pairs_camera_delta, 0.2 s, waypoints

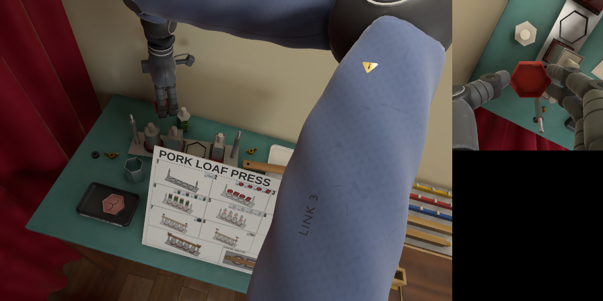R -182 -145 825, -14 54 83, 28 83 -49, 50, tips 0 -36 176, 15 35 178, -15 38 178. Base. Camera 1608, 13 -54 -83

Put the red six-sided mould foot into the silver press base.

position x=+39 y=+20 z=-15 rotation rx=-1.2 ry=+4.8 rz=+7.5 grip=-14 thumb thumb_x=+0 thumb_y=+9 thumb_z=-2 index index_x=+0 index_y=-7 index_z=-1 middle middle_x=+0 middle_y=-8 middle_z=-1 | base forward=+0 left=+0 turn_left=+0.0
